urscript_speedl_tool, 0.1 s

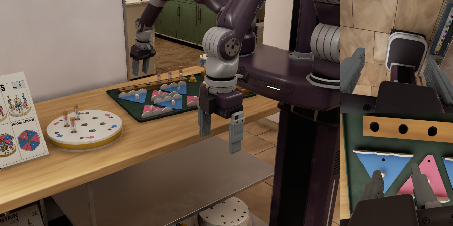R -148 543 1738, -15 98 15, 74 0 68, 44. L 105 423 820, 0 100 0, -57 0 83, 94. Base. Camera 1466, -1 40 92, 100 2 0

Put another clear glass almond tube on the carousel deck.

speedl(in_tool([0.091, 0.200, 0.039, -0.04, -0.03, 0.41]), a=5) # right
rq_move(136) # right
speedl(in_tool([0.000, 0.000, 0.000, 0.00, 0.00, 0.00]), a=5) # left
rq_move(0) # left
set_base([0.000, 0.000, 0.00])
